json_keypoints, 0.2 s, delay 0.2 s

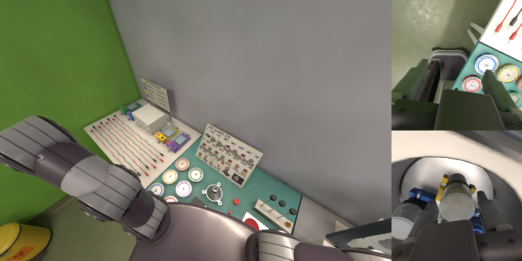R 58 -629 963, 0 1 -100, 12 -99 -1, 68. L 101 483 1068, 0 1 -100, 98 -18 0, 94. Base. Camera 16 20 1728, 66 18 -73, 26 -97 0
{"right": {"points": [57.3, -629.2, 1083.3, 52.5, -584.9, 963.5, 63.3, -672.1, 963.0]}, "left": {"points": [100.6, 482.1, 1187.5, 156.8, 473.3, 1067.5, 44.7, 493.5, 1067.6]}, "base": [0.0, 0.0, 0.000]}

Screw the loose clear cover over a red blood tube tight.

{"right": {"points": [57.4, -629.4, 1083.3, 22.1, -603.5, 963.3, 93.5, -654.8, 963.4]}, "left": {"points": [100.7, 482.3, 1187.5, 156.9, 473.4, 1067.4, 44.7, 493.6, 1067.5]}, "base": [-0.2, 0.0, 0.000]}
